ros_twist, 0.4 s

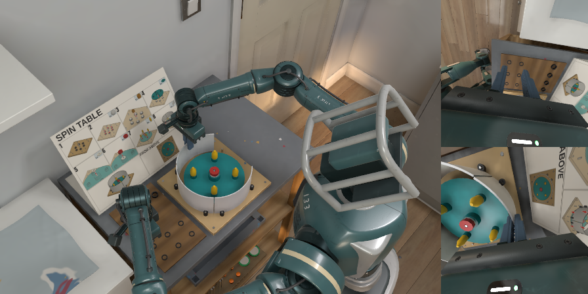R 569 -70 104, 0 0 -100, 98 -21 0, 3. L 453 293 167, 0 0 -100, 96 -29 0, 31. Base. Camera 12 646 1282, 31 -52 -80, -84 -54 2

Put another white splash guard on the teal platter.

right_twist: {linear: {x: -0.001, y: 0.000, z: -0.018}, angular: {x: 0.00, y: 0.00, z: 0.00}}
right_gripper: {position: 0.000}
left_twist: {linear: {x: 0.000, y: 0.000, z: 0.000}, angular: {x: 0.00, y: 0.00, z: 0.00}}
left_gripper: {position: 0.031}
cmd_vel: {linear: {x: 0.000, y: 0.000}, angular: {z: 0.000}}
